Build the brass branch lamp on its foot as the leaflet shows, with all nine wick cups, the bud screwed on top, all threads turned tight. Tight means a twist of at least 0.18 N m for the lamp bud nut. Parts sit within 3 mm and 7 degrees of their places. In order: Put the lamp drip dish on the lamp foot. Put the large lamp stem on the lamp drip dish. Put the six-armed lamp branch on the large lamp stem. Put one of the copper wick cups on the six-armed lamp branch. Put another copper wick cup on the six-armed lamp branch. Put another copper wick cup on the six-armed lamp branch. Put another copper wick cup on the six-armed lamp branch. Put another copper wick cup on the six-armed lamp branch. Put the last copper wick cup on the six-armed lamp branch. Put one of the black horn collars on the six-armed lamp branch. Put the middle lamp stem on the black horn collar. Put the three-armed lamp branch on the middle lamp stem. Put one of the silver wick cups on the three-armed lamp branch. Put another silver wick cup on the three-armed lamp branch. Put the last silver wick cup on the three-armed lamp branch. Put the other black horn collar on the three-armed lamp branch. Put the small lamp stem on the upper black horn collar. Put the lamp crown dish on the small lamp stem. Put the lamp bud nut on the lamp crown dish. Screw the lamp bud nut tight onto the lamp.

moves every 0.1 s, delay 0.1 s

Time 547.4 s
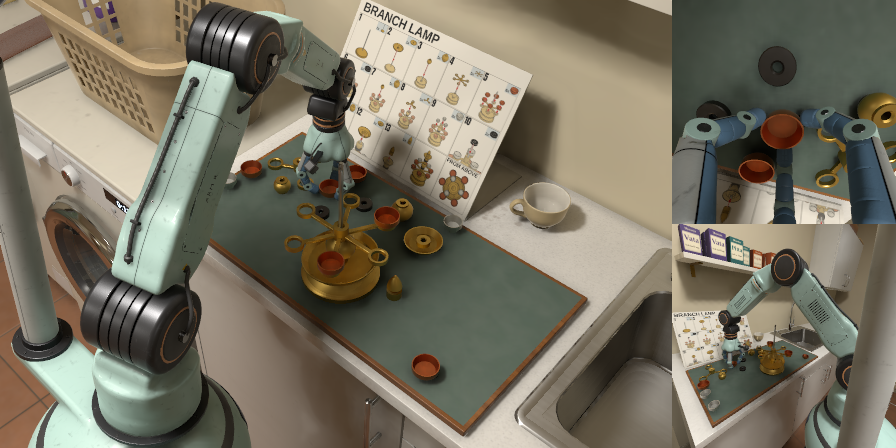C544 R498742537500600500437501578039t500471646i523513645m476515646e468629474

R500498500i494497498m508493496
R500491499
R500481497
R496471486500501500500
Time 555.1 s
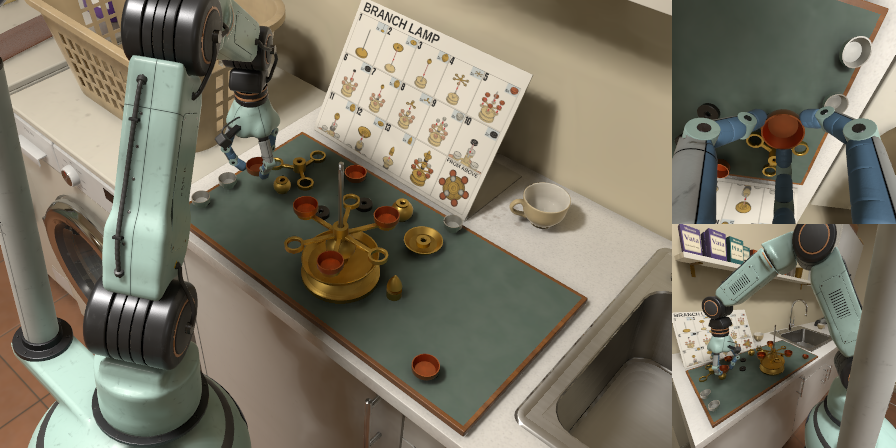C544 R465724531500600501450499587038t500472646i523513645m476514645e451613459

R516476453499503500500
R516476452499503500500
R515477453
R516479453499502500500
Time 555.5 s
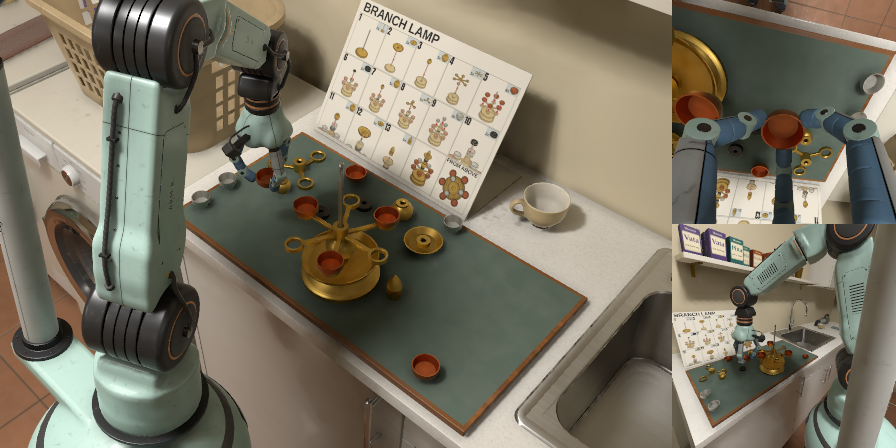C544 R473712508500600501455499589038t500472646i523513645m476514645e448604434

R516482452499503500500
R516490452
R515499454499502499500
R513505464499502499500
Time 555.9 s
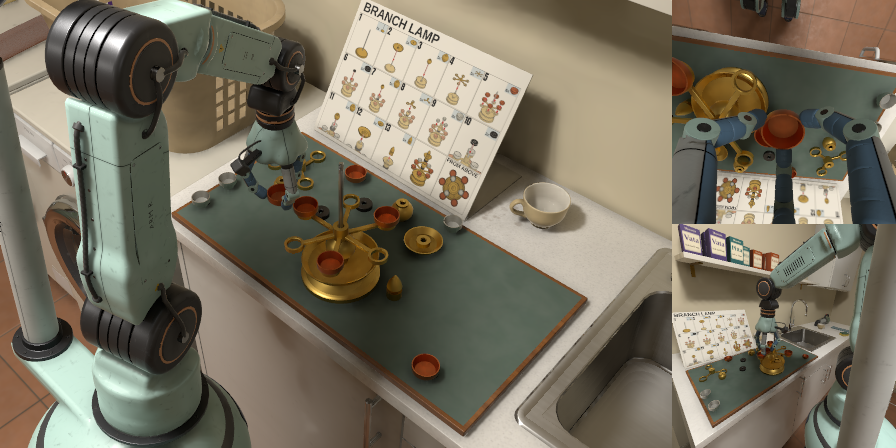C544 R480706487500600501457499590038t500472646i523513645m476514645e441601419

R509508475
R505506488499501500500
hold
R500500500499500500500m506495498
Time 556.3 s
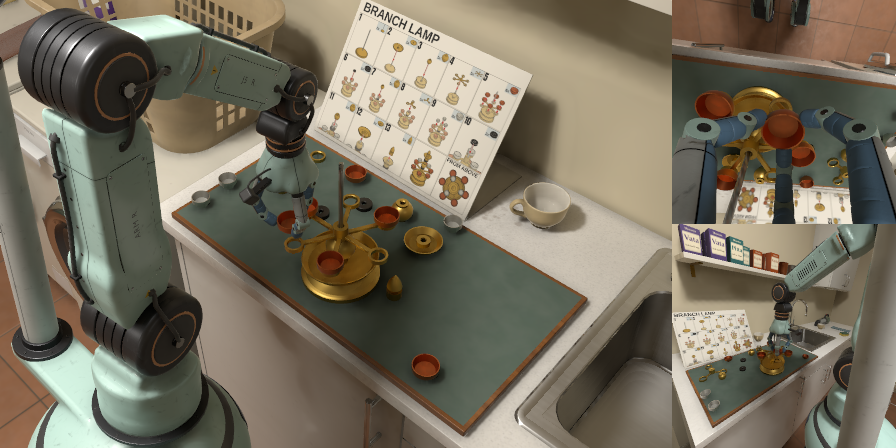C544 R483709478500600501459499591038t500472646i523513645m476514645e439601417

hold
R500501500
R501507500
R502514499
